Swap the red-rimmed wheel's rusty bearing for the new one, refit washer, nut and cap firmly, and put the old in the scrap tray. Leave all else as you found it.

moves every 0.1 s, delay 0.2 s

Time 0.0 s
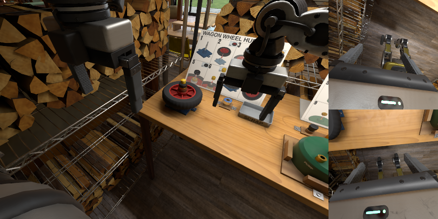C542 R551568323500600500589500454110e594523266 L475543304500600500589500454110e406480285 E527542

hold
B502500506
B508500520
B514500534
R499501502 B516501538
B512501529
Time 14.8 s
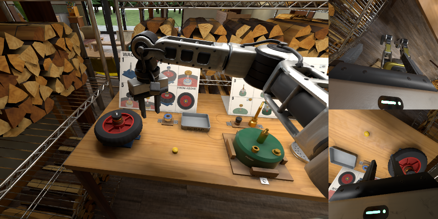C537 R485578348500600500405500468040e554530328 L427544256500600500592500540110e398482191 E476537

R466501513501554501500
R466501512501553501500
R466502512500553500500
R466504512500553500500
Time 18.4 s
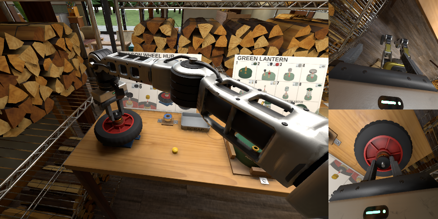C537 R454591359500600500459500409036e514535319 L427544256500600500592500540110e398482191 E476537

R499499501500439501500
R499499501500439501500
R499499501500439501500
R499499500500439501500
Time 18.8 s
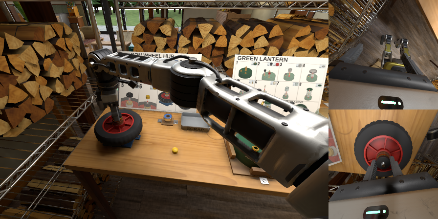C537 R454591359500600500545500411036e514535319 L427544256500600500592500540110e398482191 E476537

R499499500500439500500
R499498500500439500500
R499498500500439500500
R499498500500439500500
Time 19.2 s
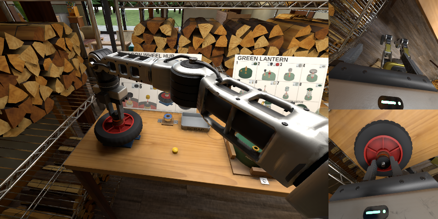C537 R454591359500600500595500468036e514535319 L427544256500600500592500540110e398482191 E476537

R500498500500444500500
R500498500500465500500
R500498500500487500500
hold
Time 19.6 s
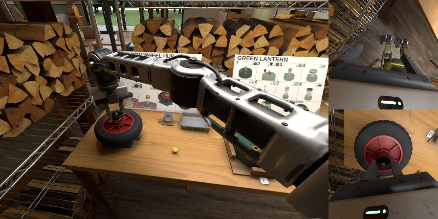C537 R454591359500600500585500552036e514535319 L427544256500600500592500540110e398482190 E476537

hold
R500500500
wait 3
R500500500500500500516
hold
hold
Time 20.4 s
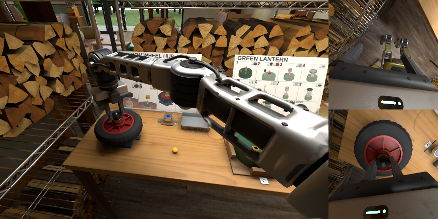C537 R454591359500600500579500562036e514535319 L427544256500600500592500540110e398482191 E476537

hold
R500500500500501500500
R500500500500518500500
R500499500500541500500
R500499500500553500500
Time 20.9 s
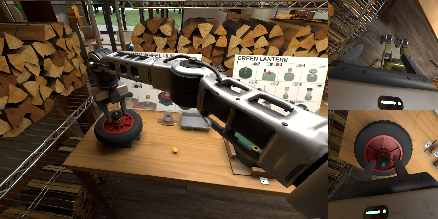C537 R454591359500600500581500559052e514535319 L427544256500600500592500540110e398482191 E476537

R500499500500556500500
R500500500500557500500
R500500500500557501500
R500501500500556501500
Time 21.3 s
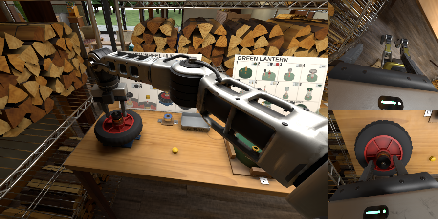C537 R454590359500600500600500497052e514535319 L427544256500600500592500540110e398482191 E476537

R500501500500556500500
R500500500500556500500
R500500500500557500500
R500500500500557500500
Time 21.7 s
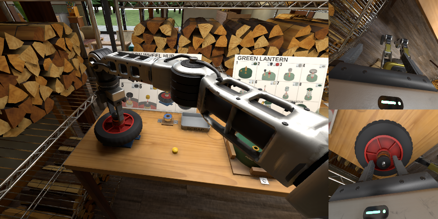C537 R454591359500600500556500417052e514535319 L427544256500600500592500540110e398482191 E476537

R500500500500556500500
R500500500500556500500
R500500500500556500500
R500500500500557500500
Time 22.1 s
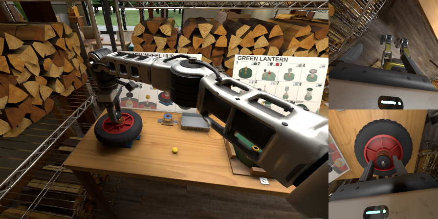C537 R454591359500600500487500401052e514535319 L427544256500600500592500540110e398482191 E476537

R500500500500557500500
R500500500500556501500
R500500500500556501500
R500500500500556500500
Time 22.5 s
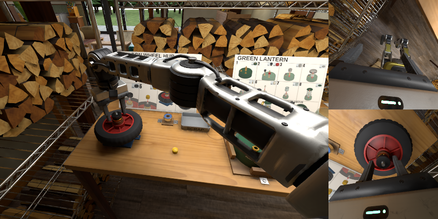C537 R454591359500600500417500444052e514535319 L427544256500600500592500540110e398482191 E476537

R500500500500556500500
R500500500500557500500
R500500500500557500500
R500500500499556500500
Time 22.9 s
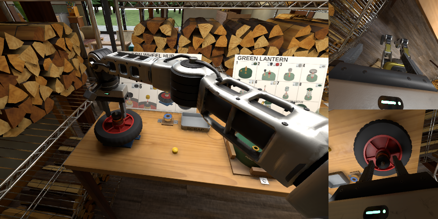C537 R454591359500600501406499533052e515535319 L427544256500600500592500540110e398482191 E476537

R500500500499556500500
R500500500500557500500
R500501500500555500460
R500500500500537500460
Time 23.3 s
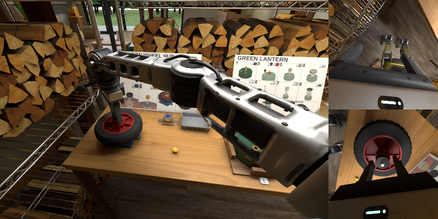C537 R454591359500600500451500587052e514535319 L427544256500600500592500540110e398482191 E476537

R500500500500516500460
R501500501500504500490
R501500501500498500490
R501500501500479500490
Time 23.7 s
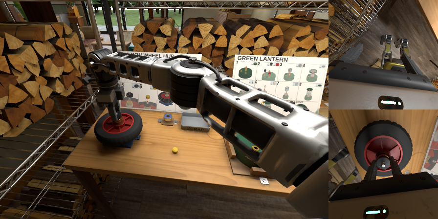C537 R454591359500600500505500600035e514535319 L427544256500600500592500540110e398482191 E476537

R500499501500456500500
R500499501501443500500
R500499501501440500500
R500499501501439500500
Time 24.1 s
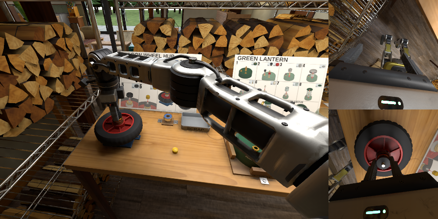C537 R454591359500600500464500593034e514535319 L427544256500600500592500540110e398482191 E476537

R500499502501439500500
R500499502501440500500
R500499502501440500500
R500499502501439500500
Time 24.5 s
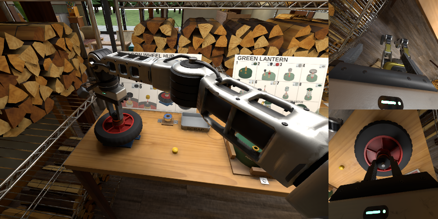C537 R454591359500600500405500530034e514535319 L427544256500600500592500540110e398482191 E476537

R500499502500439501500
R499499502500439501500
R499499502501439501500
R499499502501440501500
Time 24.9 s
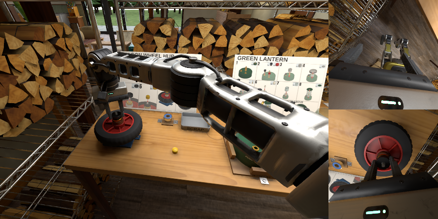C537 R454591359500600500416500445034e514535319 L427544256500600500592500540110e398482191 E476537

R499499501500440501500
R499499501500439501500
R499499501500439501500
R499499501500439501500
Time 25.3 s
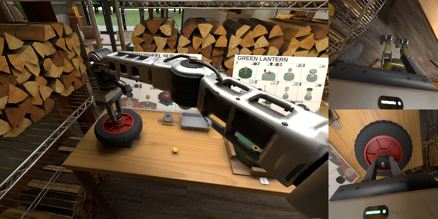C537 R454591359500600500479500402034e514535319 L427544256500600500592500540110e398482191 E476537

R499499501500439501500
R499499500500439500500
R499499500500440500500
R499499500500440500500
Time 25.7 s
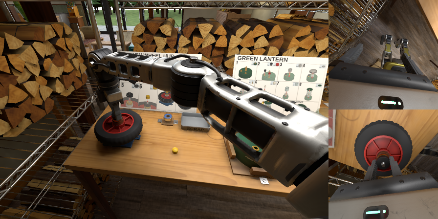C537 R454591359500600500571500430034e515535319 L427544256500600500592500540110e398482191 E476537

R499499500500439500500
R499498500500439500500
R500498500500441500500
R500498500500460500500
